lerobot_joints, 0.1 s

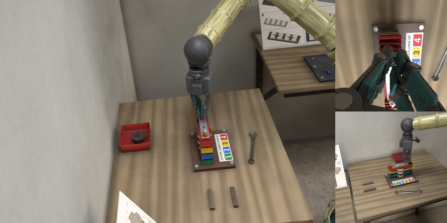R joints 139 34 48 98 -52 -78 166, 740 -181 143, 1 0 -100, -85 52 -1, 8. Torso joints 432. Camera 1057 947 951, -14 -82 -56, -96 24 -11
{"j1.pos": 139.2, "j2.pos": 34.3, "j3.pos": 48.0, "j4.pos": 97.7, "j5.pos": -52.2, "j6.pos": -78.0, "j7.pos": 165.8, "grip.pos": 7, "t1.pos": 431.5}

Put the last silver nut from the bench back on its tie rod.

{"j1.pos": 139.2, "j2.pos": 34.3, "j3.pos": 48.0, "j4.pos": 97.8, "j5.pos": -52.2, "j6.pos": -77.9, "j7.pos": 165.8, "grip.pos": 17, "t1.pos": 431.5}
